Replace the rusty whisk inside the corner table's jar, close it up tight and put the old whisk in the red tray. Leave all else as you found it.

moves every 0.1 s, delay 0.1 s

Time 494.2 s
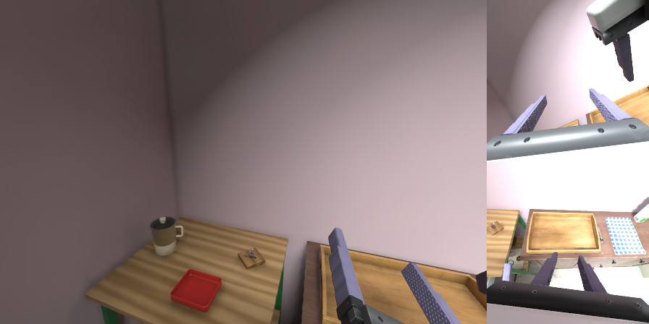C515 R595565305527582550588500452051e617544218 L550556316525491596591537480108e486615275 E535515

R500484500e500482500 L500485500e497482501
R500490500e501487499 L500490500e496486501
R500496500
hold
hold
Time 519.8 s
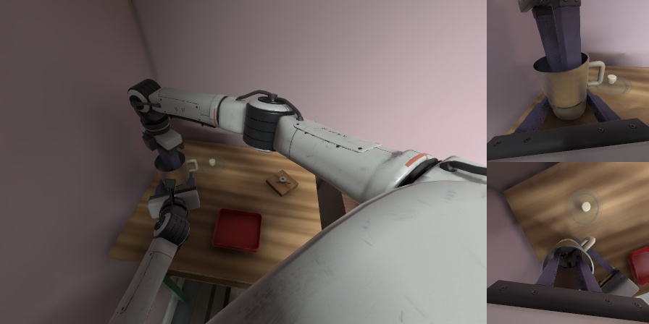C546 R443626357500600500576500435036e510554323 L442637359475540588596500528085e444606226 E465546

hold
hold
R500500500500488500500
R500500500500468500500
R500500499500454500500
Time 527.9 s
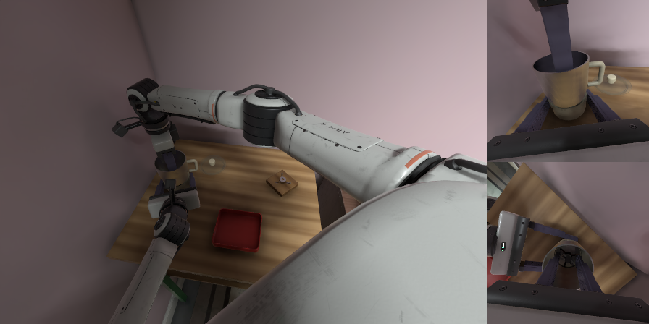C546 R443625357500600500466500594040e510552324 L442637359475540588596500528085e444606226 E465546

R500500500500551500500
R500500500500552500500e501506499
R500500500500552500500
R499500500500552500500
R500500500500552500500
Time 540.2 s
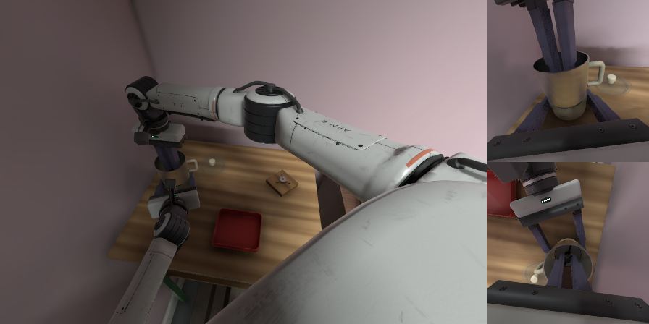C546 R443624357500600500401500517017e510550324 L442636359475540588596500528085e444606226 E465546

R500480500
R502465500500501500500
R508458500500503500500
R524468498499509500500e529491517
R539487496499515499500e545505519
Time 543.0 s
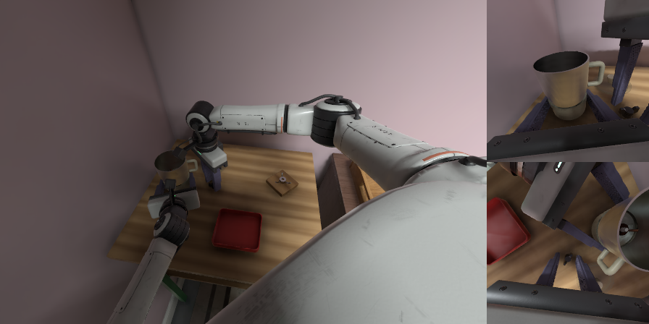C546 R473636354500600500436500576040e545560334 L442636359475540588596500528085e443606226 E465546

R492450501500493500500
R483454502500491499500
R473461502500490499494
R462475503500490500500
R457488504500488500500
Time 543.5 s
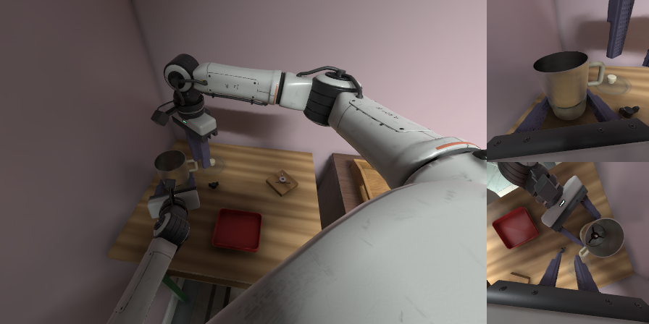C546 R466610355500600500426500567033e538548336 L442636359475540588596500528085e443606226 E465546

R471497503500475500500
R490500501500462500500
R500501501500456501500
R500501501501455501500
R500501501501454500500
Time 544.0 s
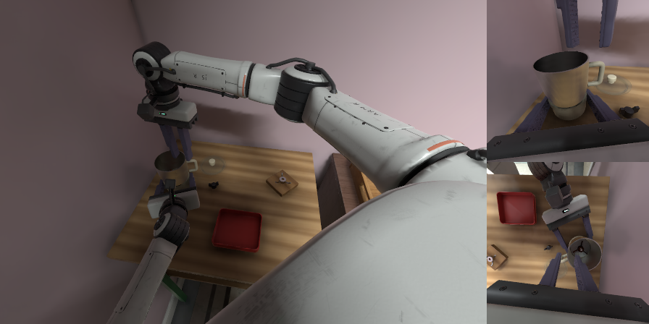C546 R454607356500600500401500511033e525544333 L442636359475540588596500528085e443606226 E465546

R500500500500454500500
R499500500500455500500
R496501501500457500500
R479502502500470500500
R463502504500485500500
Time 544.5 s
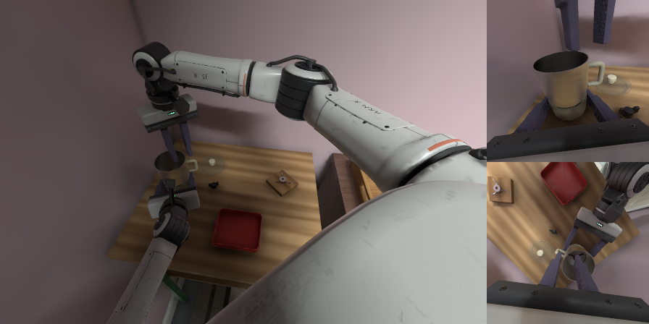C546 R453607356500600500421500439033e525544332 L442636359475540588596500528085e443606226 E465546

R470502502500494500500
R488501501501498500500
hold
hold
R498519502500502500500
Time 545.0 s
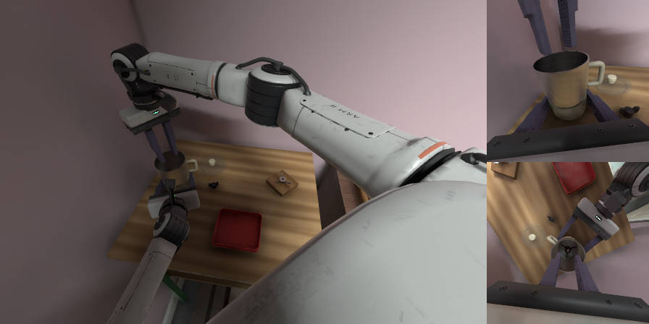C546 R443607357500600500431500428033e511542326 L442636359475540588596500528085e443606226 E465546

R497537503500504500500
R497542503500504500500
R497537503500503500500
R498530502
R499521501
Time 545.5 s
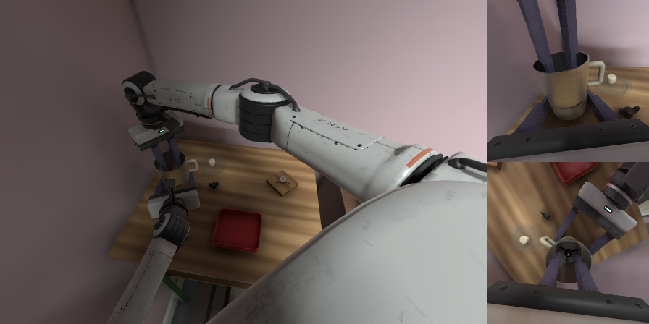C546 R442623358500600500427500432033e507550322 L442636359475540588596500528085e443606226 E465546

R499510501
hold
hold
R500500500500500500467
hold
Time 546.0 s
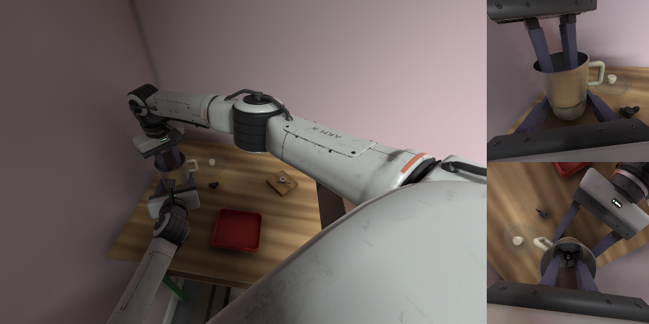C546 R441629358500600500427500432033e505552321 L442636359475540588596500528085e443606226 E465546

hold
hold
hold
hold
R500492500
R500481500
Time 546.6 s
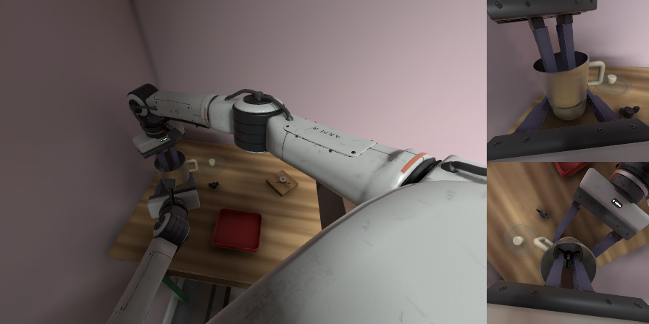C546 R441628358500600500427500432021e506551321 L442636359475540588596500528085e443606226 E465546

R500466500
R502456500500499500500
R512456498500498500500
R525465495500497500500
R538482493499496500500
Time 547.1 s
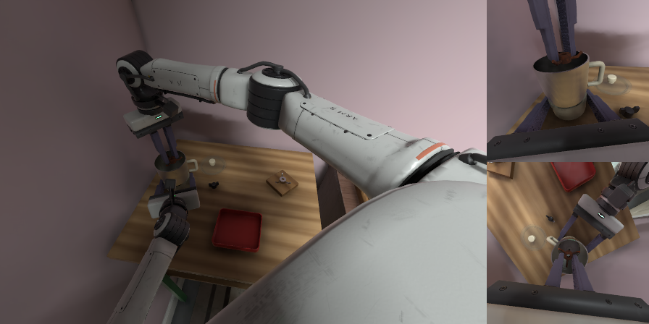C546 R445609358500600501428501430021e512544326 L442636359475540588596500528085e443606226 E465546

R547496490499495500500
R550504489499495499500
R550506489499495499500
R550507489498494499500
R550509490498494499500
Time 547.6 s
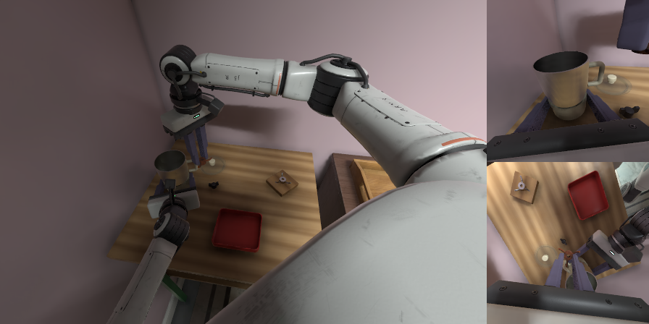C546 R470607352499600501435501424021e541544336 L442636359475540588596500528085e443606226 E465546

R546516491499495499500
R540525491499495499500
R528536494499494500500
R516546497500495500500
R507550499500496499500
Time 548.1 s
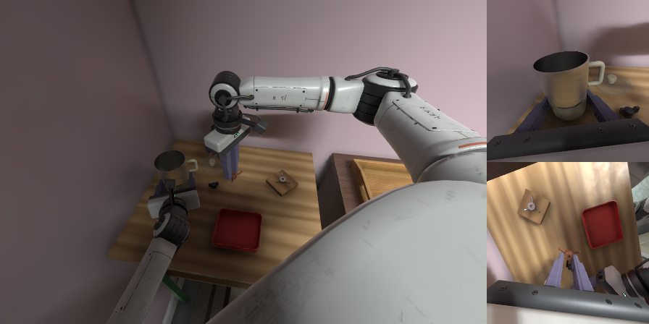C546 R491621348500600500444500417021e564549335 L442636359475540588596500528085e443606226 E465546

R501547500500496500500
R499536500
R500522500
R500509500
hold
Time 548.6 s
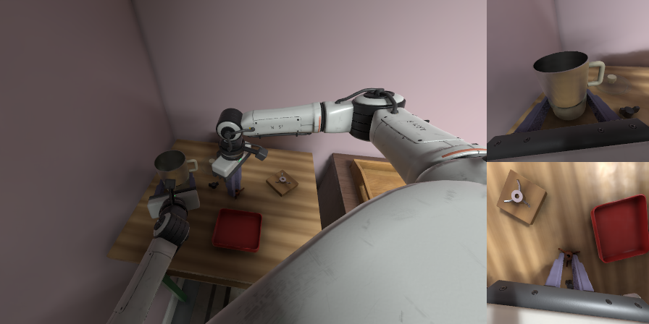C546 R492640348500600500447500415021e564557334 L442636359475540588596500528085e443606226 E465546

R500500500
hold
R500500500500500500511
hold
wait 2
R500497501
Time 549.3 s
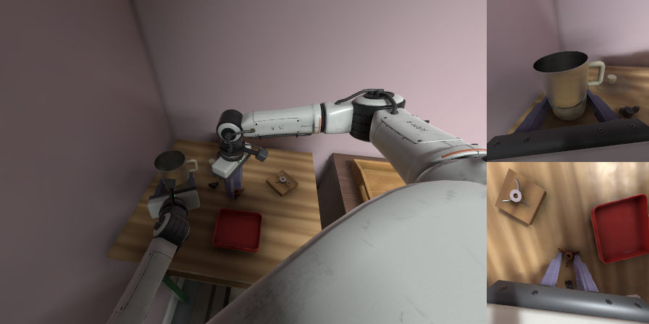C546 R492640348500600500447500415032e564557334 L442636359475540588596500528085e443606226 E465546

R501479501500501500500
R504461501500503500500
R518462505500505500500
R529475508500510500500
R522488506499527499500
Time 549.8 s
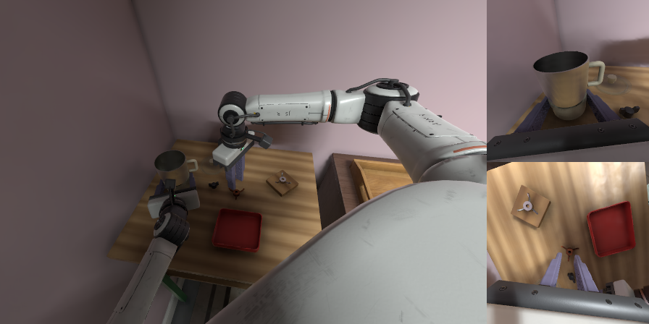C546 R495627349500600501444500417032e569552334 L442636359475540588596500528085e444606226 E465546

R508497502499544499500
R501501500500551499500
R503501501500549500500
R520501506500534500500
R540503511500518500500
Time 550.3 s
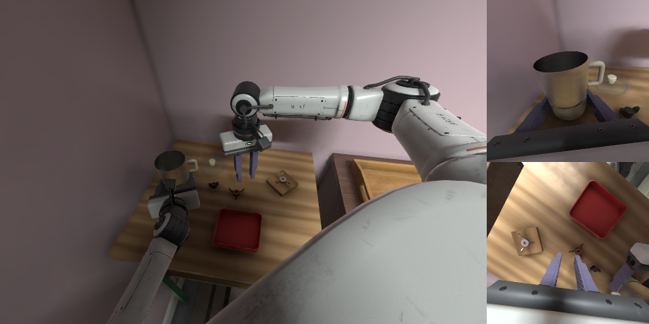C546 R501624350500600500402500478032e574551333 L442636359475540588596500528085e443606226 E465546

R549504513500510500500
R549503513499508500500
R548503513499508500500
R546503512500508500500
R529502507500505500500
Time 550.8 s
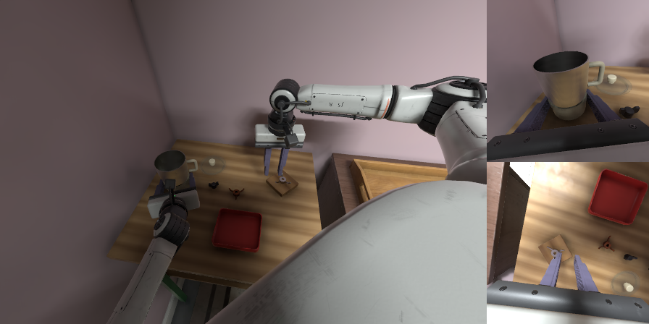C546 R526626357500600500400500503032e593548325 L442636359475540588596500528085e443606226 E465546

hold
hold
hold
R499513501
R498524502500499500500
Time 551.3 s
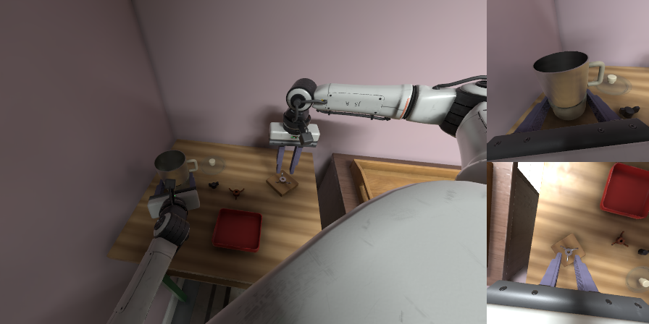C546 R533626359500600500400500507032e598547321 L442636359475540588596500528085e443606226 E465546

R499524501
R499518500
R500510500
hold
hold
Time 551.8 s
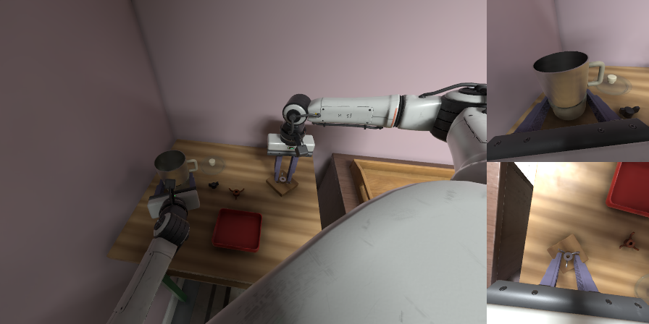C546 R533636359500600499400500506032e595550322 L442636359475540588596500528085e443606226 E465546

R500500500501500500468
hold
R500500500
hold
R500499500
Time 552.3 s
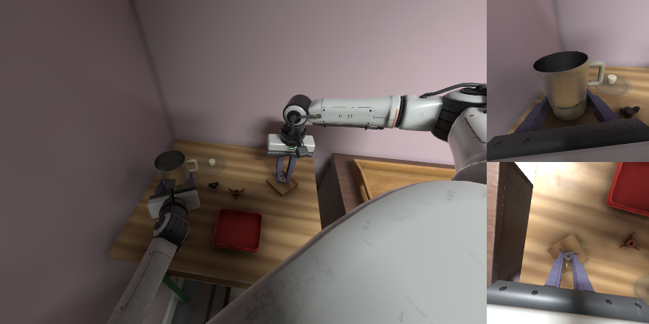C546 R533636359500600501400500506021e596549322 L442636359475540588596500528085e443606226 E465546

R500493500
R499486501
R499483501
R500484500
R500490500
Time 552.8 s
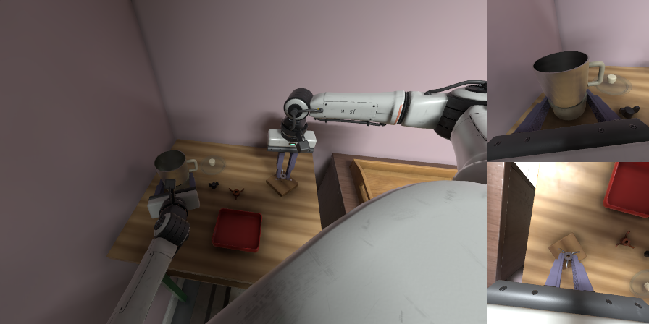C546 R533631359500600501400500506021e597548322 L442636359475540588596500528085e443606226 E465546

hold
hold
hold
R499478500
R496457500
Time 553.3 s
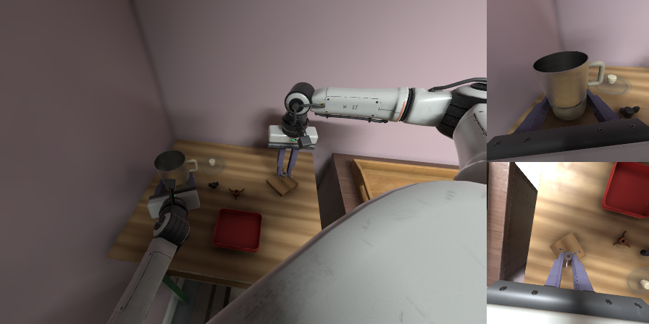C546 R533628359500600500400500506021e597547322 L442636359475540588596500528085e443606226 E465546

R484455500
R469466500e477496516
R456480501e464500522
R450490501e459501522
R448496500e455504520
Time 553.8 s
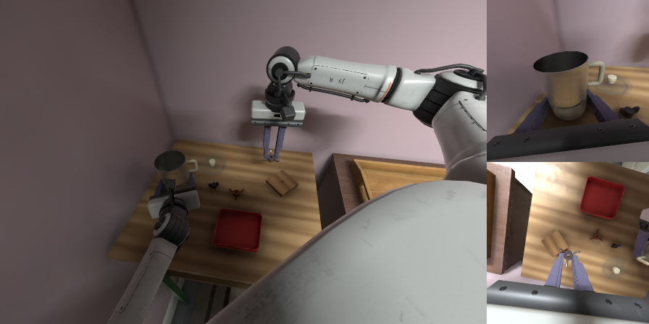C546 R518609359500600500400500506021e589545327 L442637359475540588596500528085e443606226 E465546

R448497500
R447497500
R447497501
R448498501500500500500
R448498500
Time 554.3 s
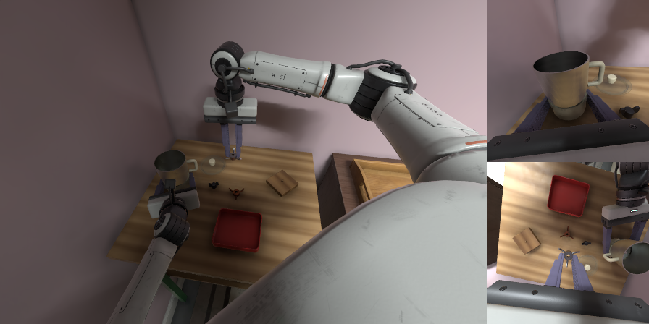C546 R489607359501600500400501506021e562547336 L442636359475540588596500528085e443606226 E465546

R447497500
R447497501
R448497501
R448498501
R449503501
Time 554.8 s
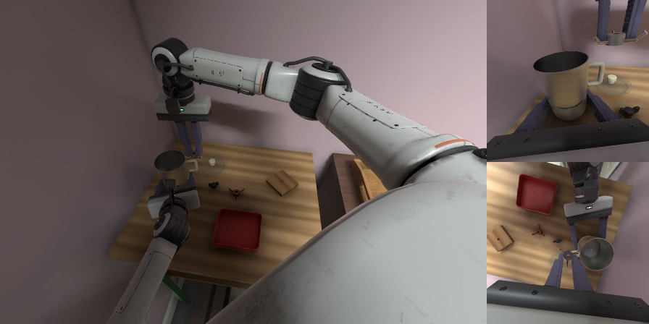C546 R460606359501600499400501506021e533545335 L442636359475540588596500528085e443606226 E465546

R452511501
R469528501
R486541501
R496537502
R499524502
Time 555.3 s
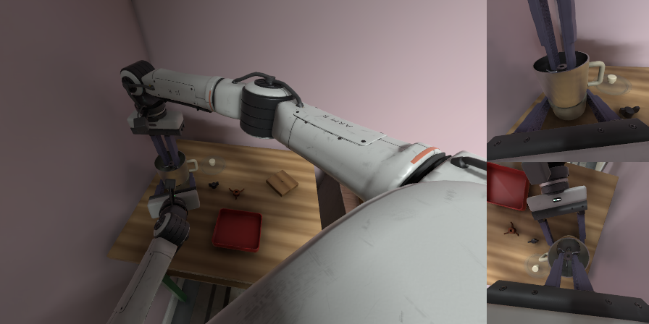C546 R443618359501600500400501506021e509547324 L442636359475540588596500528085e443606226 E465546

R500515501
R501512500
hold
R500502501
hold
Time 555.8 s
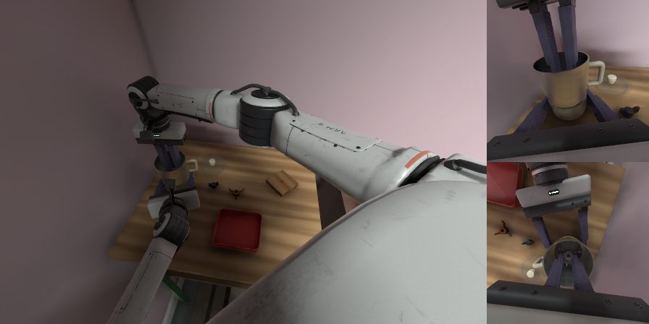C546 R443625359500600500400500506021e508551323 L442636359475540588596500528085e443606226 E465546

R500500500
hold
hold
R500504500
R500509500
R500511500
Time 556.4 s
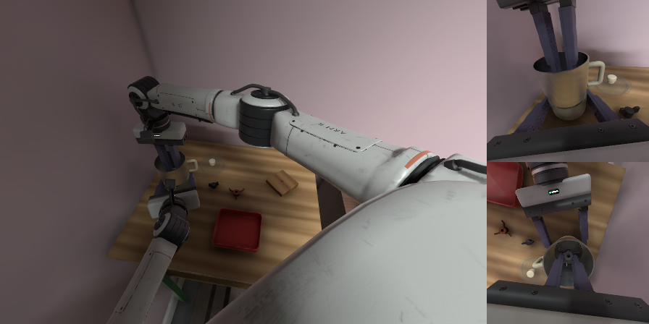C546 R443625359500600500400500506021e508551323 L442636359475540588596500528085e443606226 E465546

R500509500
R499505500
hold
hold
hold
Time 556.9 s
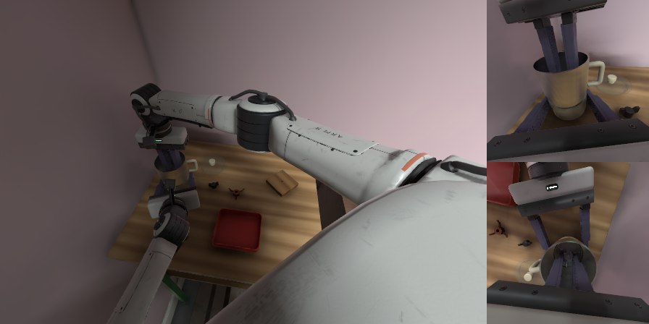C546 R443629359500600500400500506021e507553322 L442636359475540588596500528085e443606226 E465546

R500501500500500500511
hold
hold
hold
R500491501
R500476501
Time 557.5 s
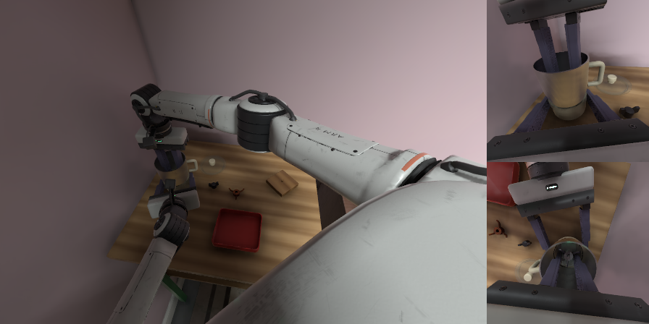C546 R443629359501600500400501506032e507553322 L442636359475540588596500528085e443606226 E465546

R501462500
R503454500500502500500
R513459498499505500504
R530475495499508500500
R533488495500515500500
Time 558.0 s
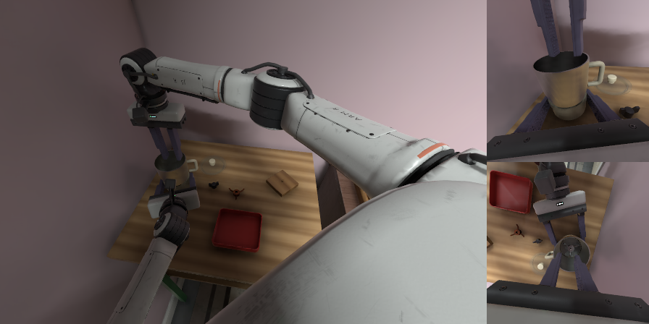C546 R447609358500600500401500511032e514545327 L442636359475540588596500528085e444606227 E465546

R519496497499525500500
R505500499499531499500
R500502500499534499500
R509503498499530500500
R530506495500522500500
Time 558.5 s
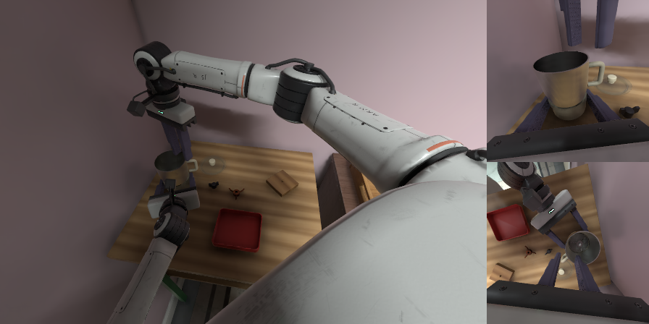C546 R454607357500600500419500559036e524545332 L442636359475540588596500528085e443606226 E465546

R544513494500516500503
R543523493499515500500
R532534495499515500505
R516544497500514500500
R505540499500510500500
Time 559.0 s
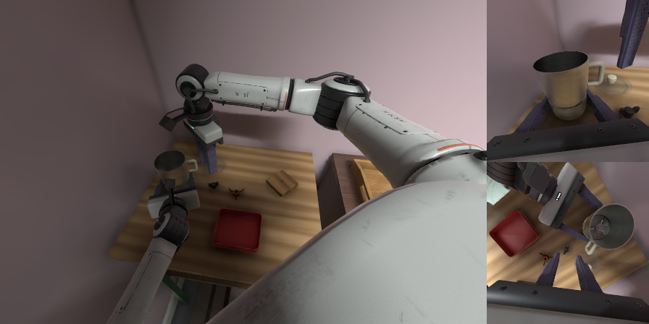C546 R473619354500600500442500581041e545551336 L442636359475540588596500528085e443606226 E465546

R501521500
R500505500499501500500
hold
hold
R499516501500501499500
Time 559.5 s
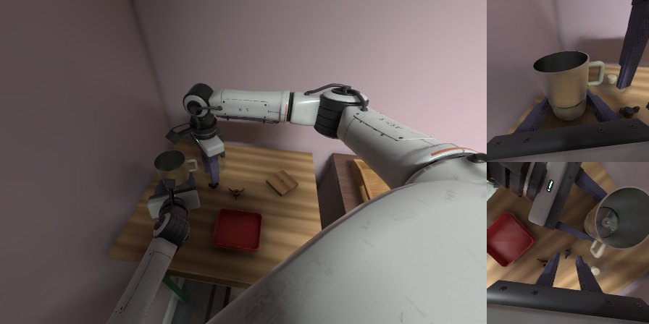C546 R474627354500600499447500585041e547556335 L442636359475540588596500528085e443606226 E465546

R499530501
R500531500
R500522501
R500512500
hold
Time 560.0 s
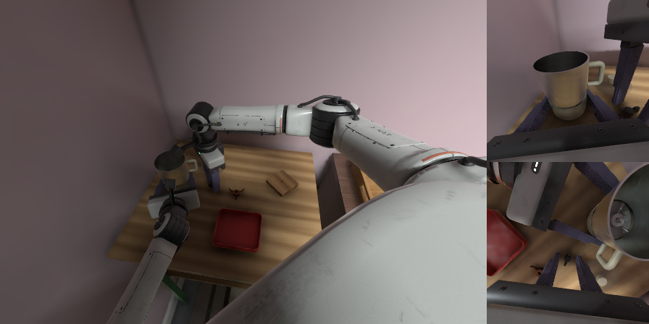C546 R474639354501600499448501585041e544561333 L442636359475540588596500528085e443606226 E465546

hold
R500500501500500501460
hold
R500500500500500500500
hold
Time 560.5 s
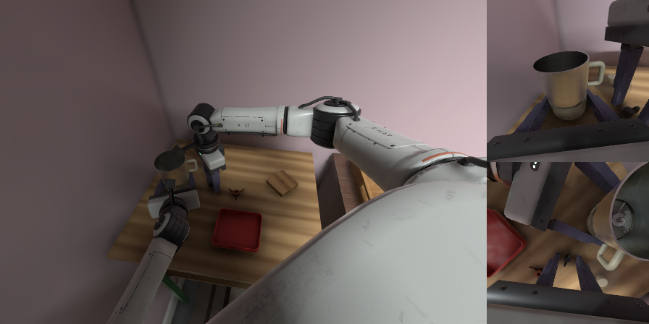C546 R474640354500600500448500585033e545561333 L442636359475540588596500528085e443606226 E465546

hold
hold
R500498500
R500488500
R500479501
R500484501
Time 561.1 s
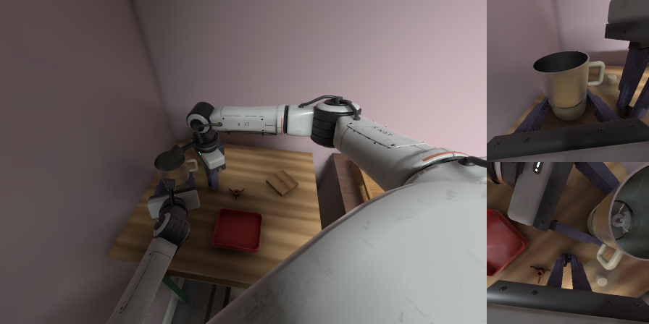C546 R474637354500600500448500585017e545561334 L442636359475540588596500528085e443606226 E465546

hold
hold
hold
R499477500500496500500
R498453500500492500500
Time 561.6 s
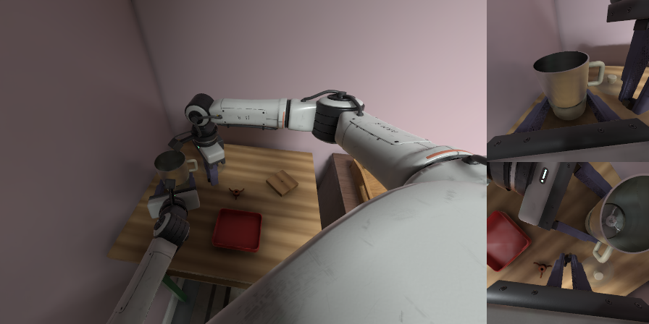C546 R474633354500600499447501585017e546559334 L442636359475540588596500528085e443606226 E465546

R490447501500490500500
R479454502500489499500
R464466503500488499500
R453479504500488500500
R447491505500489500500
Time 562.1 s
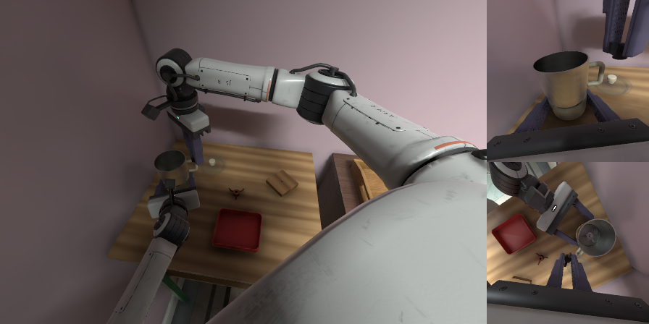C546 R462608355500600499431501572017e536548335 L442636359475540588596500528085e443606226 E465546

R448501506501490500500
R464523504502493501500
R481541503502497501500
R494539503501499501500
R498526501500498501500
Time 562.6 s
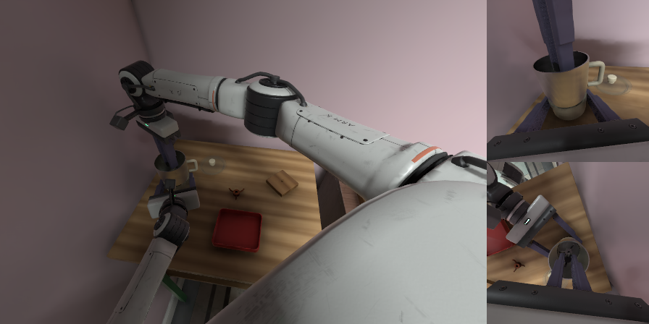C546 R443618357501600500422501563017e511547325 L442636359475540588596500528085e443606226 E465546

R500515501500492500500
R500510501500485500500
R500506501500482500500
R500504500500482500500
R500504500500489500500
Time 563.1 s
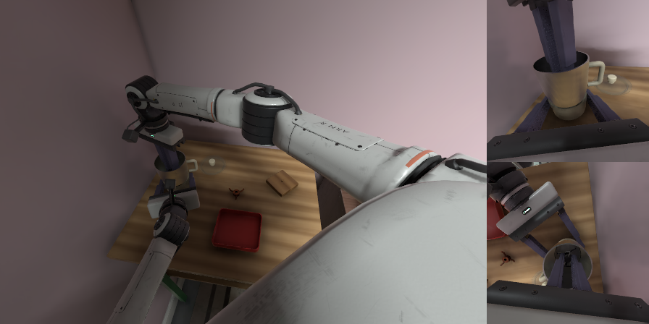C546 R443624357500600500410500543017e509551324 L442636359475540588596500528085e443606226 E465546

R500503500
hold
R500502500501500500500
hold
R500502500500500500500
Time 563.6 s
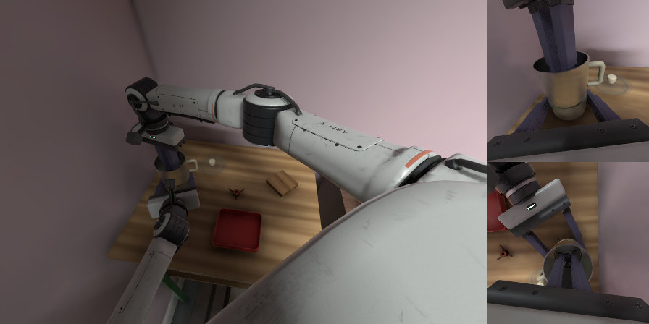C546 R443625357500600501407500537017e510551324 L442636359475540588596500528085e443606226 E465546

hold
hold
R500502500500522500500
R500502500500545500500
R500502500499553500500
R500501500499553500500
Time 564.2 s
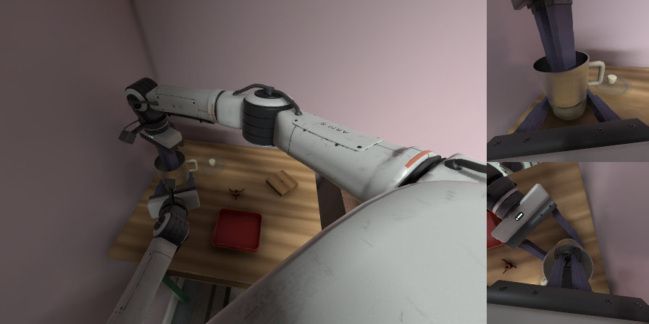C546 R443625357500600501424500565017e510551324 L442636359475540588596500528085e443606226 E465546

R500501500500553500500
R500501500500553500500
R500501500500553500500
R500501500500553500500
R500500500500553500500
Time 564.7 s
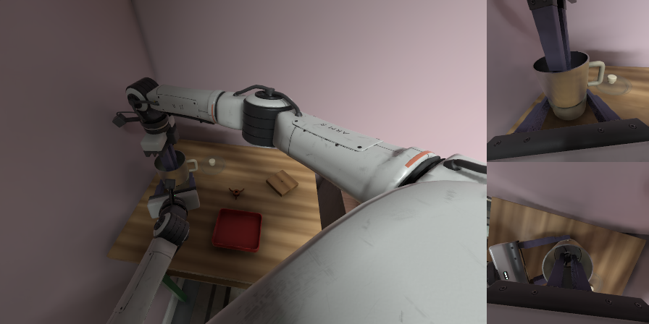C546 R443625357500600500513500599017e510552324 L442636359475540588596500528085e443606226 E465546

R500500500500553500500
R500500500500553500500e500505499
R500500500500553500500
R500500500500552500500
R500499500500552500500
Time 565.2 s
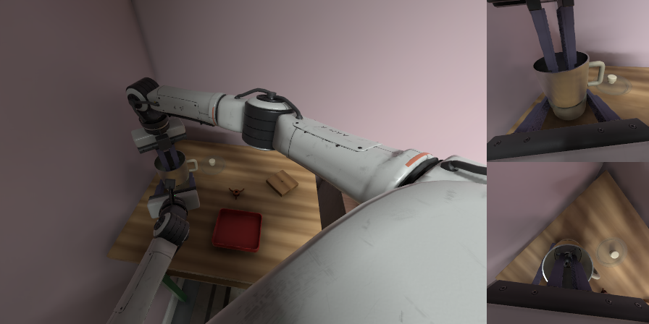C546 R443625357500600500591500542017e510554323 L442636359475540588596500528085e443606226 E465546

R500499500500553500500
R500499500500553500500
R500499500500553500500
R500499500500553500500
R500498500500552500500
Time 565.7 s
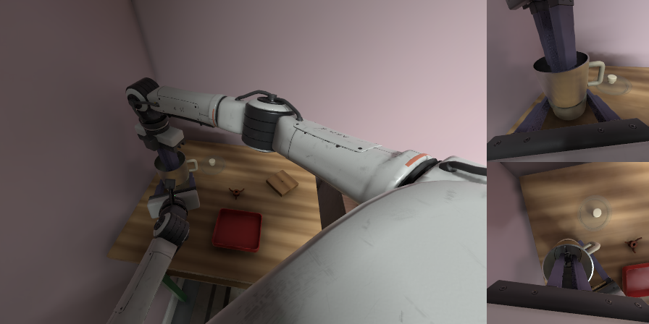C546 R443625357500600500584500446017e510554323 L442636359475540588596500528085e443606226 E465546

R500498500500552500500
R500498500500553500500
R500498500500549500500
R500498500500531500500
hold
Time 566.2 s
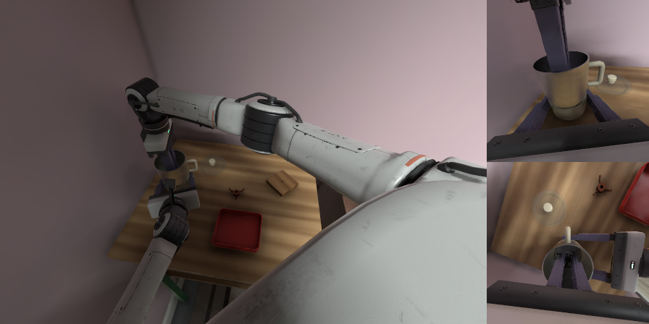C546 R443625357500600500503500400017e510555323 L442636359475540588596500528085e443606226 E465546

hold
hold
R500498500500500500523
hold
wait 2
R500500500
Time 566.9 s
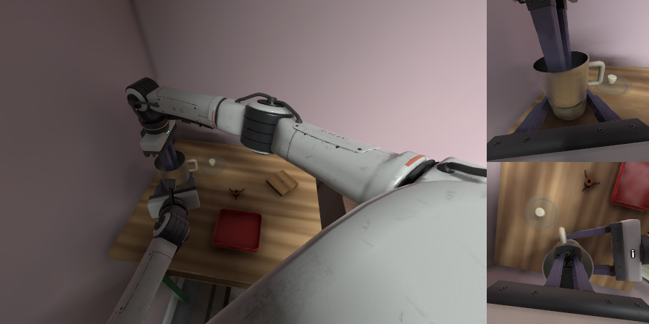C546 R443624357500600500493501400031e509555323 L442636359475540588596500528085e443606226 E465546

hold
R500501500500488500500
R500501500500467500500
R500500500500452500500
R500500500500448500500
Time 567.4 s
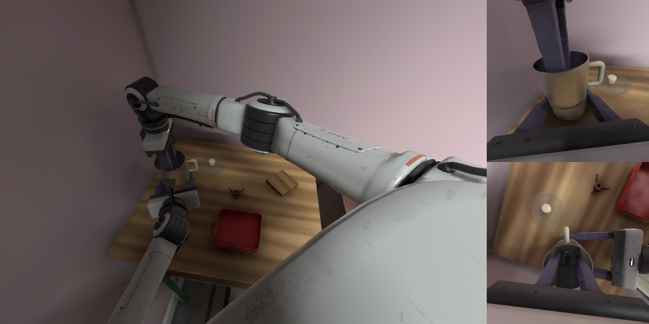C546 R443624357500600501516500401040e509555323 L442636359475540588596500528085e443606226 E465546

R500501501500447500500
R500501501500447500500
R499500500500447500500
R500500500500448500500
R500501500500448500500
